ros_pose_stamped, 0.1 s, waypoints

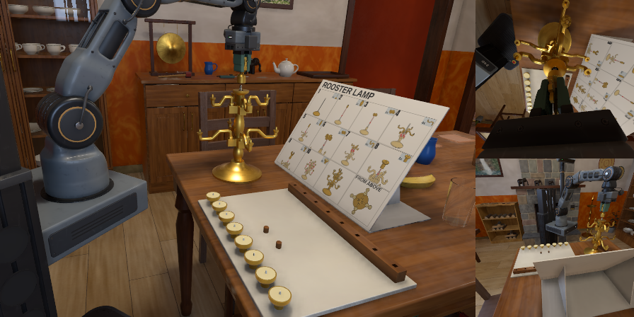R 538 -173 1115, 1 0 -100, 92 -39 0, 12. Base. Camera -406 -669 1211, 83 44 -35, 48 -88 4
pose: {position: {x: 0.5376, y: -0.1732, z: 1.1153}, orientation: {x: 0.833, y: 0.554, z: 0.004, w: 0.000}}
gripper: {position: 0.0116}
base: {forward: 0.0000, left: 0.0000, turn_left: 0.000}

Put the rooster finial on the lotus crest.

pose: {position: {x: 0.5376, y: -0.1732, z: 1.1073}, orientation: {x: 0.833, y: 0.553, z: 0.005, w: 0.000}}
gripper: {position: 0.0004}
base: {forward: 0.0004, left: 0.0000, turn_left: 0.000}
